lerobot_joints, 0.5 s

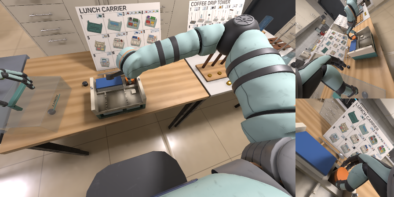R joints 101 46 -90 111 79 -92 129, 537 -58 98, 1 0 -100, 99 -10 1, 35, tips 10 15 104, 22 61 105, 3 65 105. L joints 136 106 -123 124 126 -50 -1, 449 282 213, 0 0 -100, -67 74 0, 61, tips 13 -3 104, 18 -76 105, 3 -76 106. Torso joints 170. Base. Camera 180 -21 509, 47 -19 -86, -28 -96 6
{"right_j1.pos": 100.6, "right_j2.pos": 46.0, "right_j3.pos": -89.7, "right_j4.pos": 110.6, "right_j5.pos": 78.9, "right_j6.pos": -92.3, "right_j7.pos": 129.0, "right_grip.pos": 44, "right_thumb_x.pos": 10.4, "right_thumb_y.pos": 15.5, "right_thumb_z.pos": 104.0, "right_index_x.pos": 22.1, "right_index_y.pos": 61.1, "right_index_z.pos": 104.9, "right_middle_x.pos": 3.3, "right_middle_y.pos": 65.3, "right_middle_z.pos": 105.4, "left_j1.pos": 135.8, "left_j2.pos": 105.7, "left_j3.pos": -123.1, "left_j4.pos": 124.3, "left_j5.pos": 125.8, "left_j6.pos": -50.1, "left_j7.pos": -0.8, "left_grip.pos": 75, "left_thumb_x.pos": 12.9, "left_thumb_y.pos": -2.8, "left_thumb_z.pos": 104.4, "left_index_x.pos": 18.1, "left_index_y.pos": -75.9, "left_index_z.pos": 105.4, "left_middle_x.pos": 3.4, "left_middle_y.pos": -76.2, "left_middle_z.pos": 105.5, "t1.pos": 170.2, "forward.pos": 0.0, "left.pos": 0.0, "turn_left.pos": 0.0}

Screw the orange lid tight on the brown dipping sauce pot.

{"right_j1.pos": 100.5, "right_j2.pos": 45.9, "right_j3.pos": -89.8, "right_j4.pos": 110.4, "right_j5.pos": 78.8, "right_j6.pos": -92.4, "right_j7.pos": 129.2, "right_grip.pos": 59, "right_thumb_x.pos": 11.0, "right_thumb_y.pos": 8.0, "right_thumb_z.pos": 103.9, "right_index_x.pos": 22.8, "right_index_y.pos": 68.9, "right_index_z.pos": 104.9, "right_middle_x.pos": 3.1, "right_middle_y.pos": 72.1, "right_middle_z.pos": 105.4, "left_j1.pos": 135.8, "left_j2.pos": 105.9, "left_j3.pos": -123.1, "left_j4.pos": 124.3, "left_j5.pos": 125.9, "left_j6.pos": -50.1, "left_j7.pos": -1.0, "left_grip.pos": 75, "left_thumb_x.pos": 12.9, "left_thumb_y.pos": -3.2, "left_thumb_z.pos": 104.5, "left_index_x.pos": 18.1, "left_index_y.pos": -76.2, "left_index_z.pos": 105.4, "left_middle_x.pos": 3.4, "left_middle_y.pos": -76.4, "left_middle_z.pos": 105.5, "t1.pos": 170.4, "forward.pos": 0.0, "left.pos": 0.1, "turn_left.pos": 0.0}
